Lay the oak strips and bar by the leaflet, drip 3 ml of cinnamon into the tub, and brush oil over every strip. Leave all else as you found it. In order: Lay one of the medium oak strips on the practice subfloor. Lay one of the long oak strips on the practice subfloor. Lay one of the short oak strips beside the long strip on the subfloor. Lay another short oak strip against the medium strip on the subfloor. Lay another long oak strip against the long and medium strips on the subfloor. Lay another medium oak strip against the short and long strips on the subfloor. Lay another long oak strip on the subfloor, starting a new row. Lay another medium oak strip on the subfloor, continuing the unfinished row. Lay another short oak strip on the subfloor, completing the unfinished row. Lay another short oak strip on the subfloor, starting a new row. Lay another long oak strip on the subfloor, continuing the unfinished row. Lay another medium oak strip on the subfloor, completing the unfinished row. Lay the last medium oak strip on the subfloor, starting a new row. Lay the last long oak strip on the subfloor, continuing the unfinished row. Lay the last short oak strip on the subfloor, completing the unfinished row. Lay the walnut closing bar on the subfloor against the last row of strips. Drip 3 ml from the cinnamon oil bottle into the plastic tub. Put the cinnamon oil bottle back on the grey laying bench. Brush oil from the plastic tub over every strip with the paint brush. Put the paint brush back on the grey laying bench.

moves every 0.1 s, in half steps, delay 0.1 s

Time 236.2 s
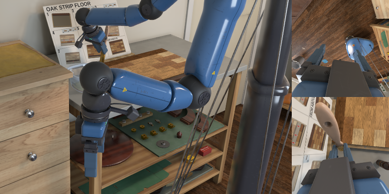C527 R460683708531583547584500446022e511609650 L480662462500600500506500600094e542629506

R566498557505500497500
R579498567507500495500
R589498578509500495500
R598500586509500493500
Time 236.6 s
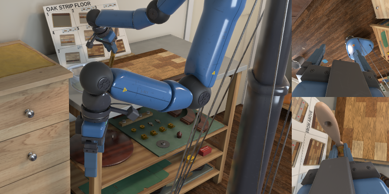C527 R473684720532580550584500446022e520615652 L480662462500600500506500600094e542629506

R600500588509500493500
R602500588511500494500
R604500589511500494500
R602498588509500493500
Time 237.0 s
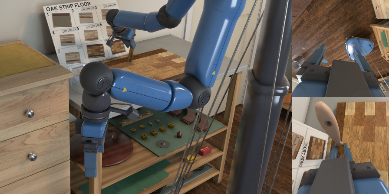C527 R495684740536575556584500446022e532619656 L480662462500600500506500600094e542629506

R602500588509500493500
R602500588509498493500
R600500588509498495500
R602500588511500496500
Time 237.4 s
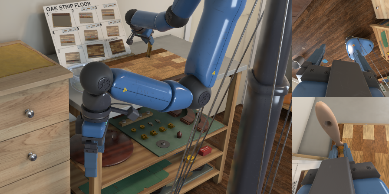C527 R518683760539569561584500446022e539619662 L480662462500600500506500600094e542629506

R600500588511500494500
R593500581509500495500
R573500566507500497500
R552500546505500497500
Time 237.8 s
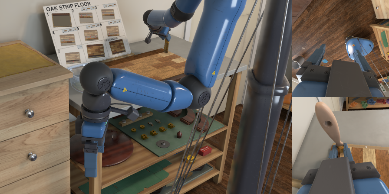C527 R540683779542563565584500446022e545615673 L480662462500600500506500600094e542629506

R525498524
hold
R498498498
hold
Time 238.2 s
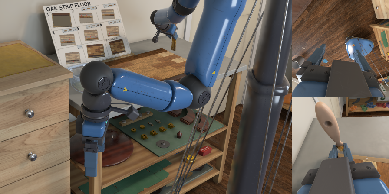C527 R547683785542561567584500446022e546611679 L480662462500600500506500600094e542629506

R497500493
R488500474498500502500
R473500453
R452500440495500503500
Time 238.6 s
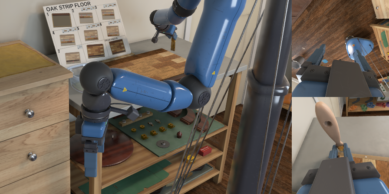C527 R545683783542562566584500446022e546614676 L480662462500600500506500600094e542629506

R433498435493500503500
R418498429493500503500
R411500424493500505500
R409502419491500505500
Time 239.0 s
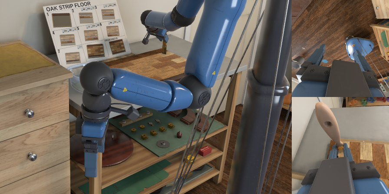C527 R531683768540566564584500446022e544620664 L480662462500600500506500600094e542629506

R407502419491500505500
R407502419491502507500
R407502419491502507500
R407502419491500507500
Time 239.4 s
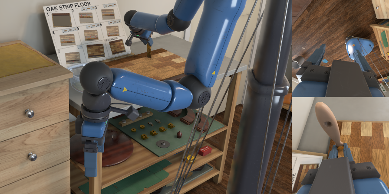C527 R511683750538571560584500446022e539622656 L480662462500600500506500600094e542629506

R407502421491500505500
R405502421489500504500
R405502419489500506500
R407502419491500507500
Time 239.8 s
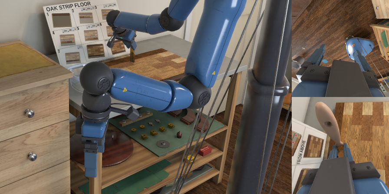C527 R490683732535576555584500446022e531620652 L480662462500600500506500600094e542629506

R409502421491500507500
R414502426491500507500
R425502434491500505500
R441502447493500503500
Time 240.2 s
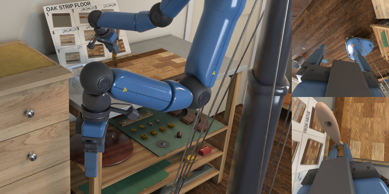C527 R470683714532580550584500446022e520616649 L480662462500600500506500600094e542629506

R457496463493500503500
R478468485
R494436501500500502500
R500412500500502502500
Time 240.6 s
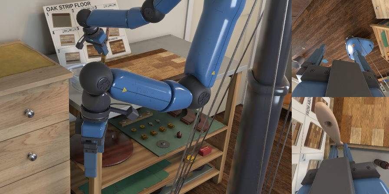C527 R460681706530583547584500446022e514612647 L480662462500600500506500600094e542629506

R496406485498502502500
R478434442493504505500
R462468403487508506500
R453490386485510508500
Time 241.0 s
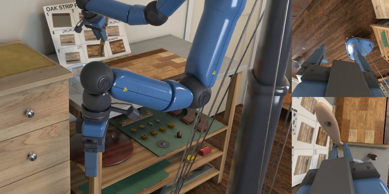C527 R458663700528585544584501445022e516614645 L480662462500600500506500600094e542629506

R452510388486510510500
R465544412489506508500
R479574440491504507500
R490594472
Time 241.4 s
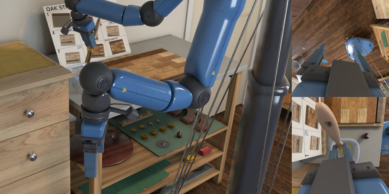C527 R449666677525591534580500440022e512613638 L480662462500600500506500600094e542629506

R497596493
R500582500
R500560500
R500530500
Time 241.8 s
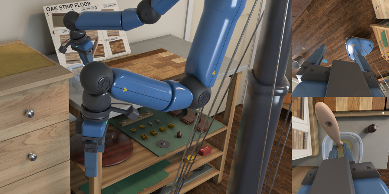C527 R448686673525592532579500439022e509610638 L480662462500600500506500600094e542629506

hold
hold
hold
hold
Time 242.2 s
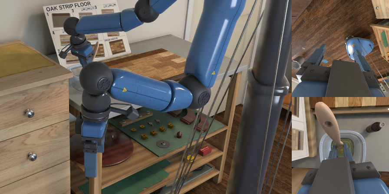C527 R448690673524592532579500439022e508609638 L480662462500600500506500600094e542629506

R500470500
R500438500
R500418500
R503406505
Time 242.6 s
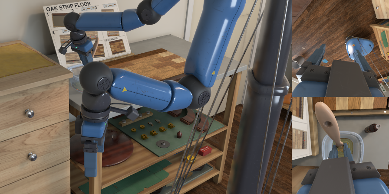C527 R448683673523592532579501439022e510612638 L480662462500600500506500600094e542629506

R516408525503500496500
R533422550507500493500
R548452580512502490500
R560484600514502486500
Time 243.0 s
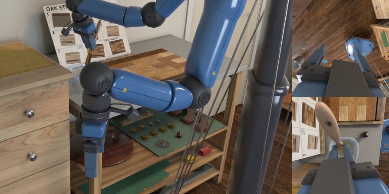C527 R451664678525591534580501440022e514614639 L480662462500600500506500600094e542629506

R561512604516500486500
R553534591514500488500
R532564557509500493500
R509588524
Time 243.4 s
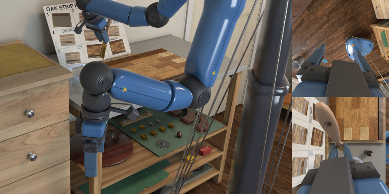C527 R464666700534584542579499439022e518615645 L480662462500600500506500600094e542629506

R497582504
R498562502
R519532519502498500500
R546508541504498499500
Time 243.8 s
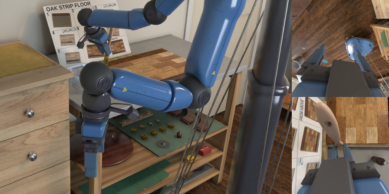C527 R464683703535583544579500439022e515613647 L480662462500600500506500600094e542629506

R564498556505500497500
R575498566507500495500
R588498576509500493500
R596500584509500493500
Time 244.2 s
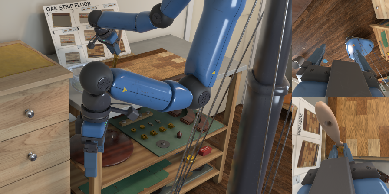C527 R477683715536580547579500439022e524618649 L480662462500600500506500600094e542629506

R600500588509500493500
R602500588509500491500
R602500588509500491500
R602500590509500493500
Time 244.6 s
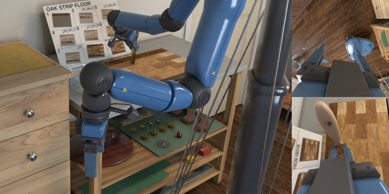C527 R499683734540575552579500439022e534621652 L480662462500600500506500600094e542629506

R602498590509500493500
R600500588509500493500
R600500590509500493500
R600498590509500493500
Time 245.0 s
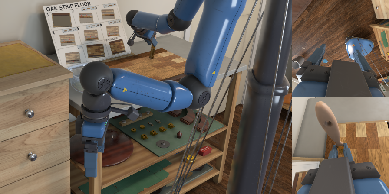C527 R522683754544570557579500439022e541622658 L480662462500600500506500600094e542629506

R598500588509500493500
R594500585509498493500
R577500568507498495500
R553498549505500497500
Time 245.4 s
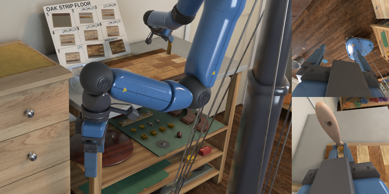C527 R543683774547563561579500439022e546617670 L480662462500600500506500600094e542629506

R528498527
hold
hold
hold
